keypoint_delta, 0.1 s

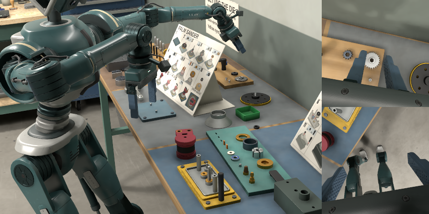R -84 569 1365, 0 100 0, -40 0 -92, 110. L 311 671 2196, 48 86 15, 29 0 -96, 32. Base. Camera 832, -2 39 92, 100 6 0

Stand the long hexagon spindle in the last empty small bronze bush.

L500500500 B499501500
